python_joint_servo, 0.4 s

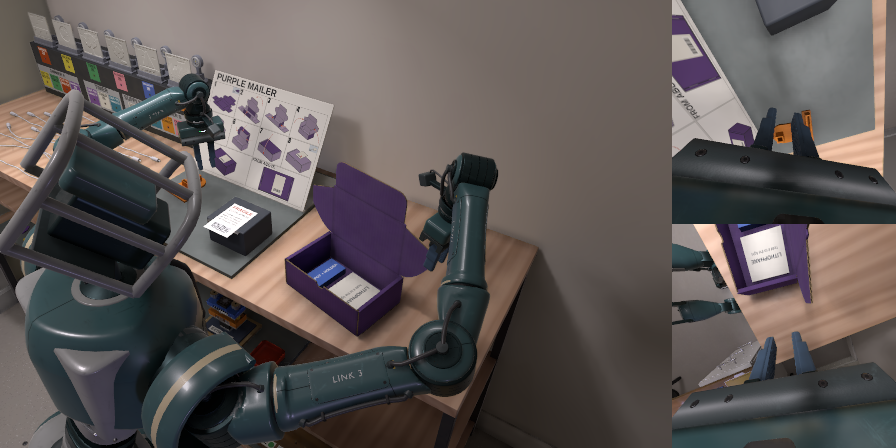R joints 108 42 -82 73 -74 108 -54, 520 -252 1084, 0 18 -98, 100 0 0, 23. L joints 104 65 -88 78 -87 106 -98, 478 452 1002, 0 -1 -100, -93 37 0, 22. Torso joints 315. Base. Camera -134 -613 1726, 57 54 -61, 70 -71 2
right.servo_j([1.885, 0.736, -1.425, 1.269, -1.283, 1.878, -0.939])
right.gripper.move(0.023)
left.servo_j([1.821, 1.138, -1.537, 1.369, -1.510, 1.846, -1.710])
left.gripper.move(0.022)
torso.move(0.315)
base.move(0.000, 0.000, 0.000)

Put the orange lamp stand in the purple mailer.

right.servo_j([1.885, 0.735, -1.425, 1.267, -1.284, 1.879, -0.940])
left.servo_j([1.814, 1.168, -1.536, 1.126, -1.594, 1.846, -1.729])
